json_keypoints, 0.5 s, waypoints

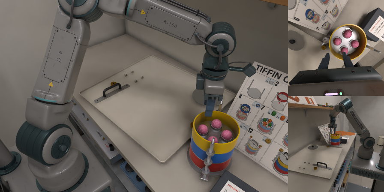R 499 -200 197, 0 -1 -100, -74 -67 1, 42. Base. Camera 55 -482 668, 45 62 -64, 79 -62 -5
{"arm": {"points": [498.9, -198.5, 317.2, 521.6, -178.8, 197.0, 476.1, -220.4, 197.4]}, "base": [0.0, 0.0, 0.000]}

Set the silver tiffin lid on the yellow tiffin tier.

{"arm": {"points": [652.9, -89.6, 265.9, 675.1, -69.6, 145.7, 629.6, -111.3, 146.2]}}
